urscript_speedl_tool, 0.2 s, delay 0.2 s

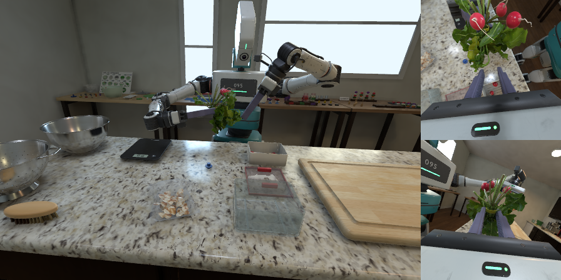R 14 195 802, 98 -18 9, 4 -26 -97, 32. L 148 197 765, -46 87 19, 30 -5 95, 39. Base. Camera 391, 1 38 93, 100 -2 0

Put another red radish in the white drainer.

speedl(in_tool([0.000, 0.000, 0.000, 0.00, 0.00, 0.00]), a=5) # right
rq_move(203) # right
speedl(in_tool([0.163, -0.042, -0.098, -0.14, 0.12, 0.34]), a=5) # left
rq_move(178) # left
set_base([0.000, 0.000, 0.00])
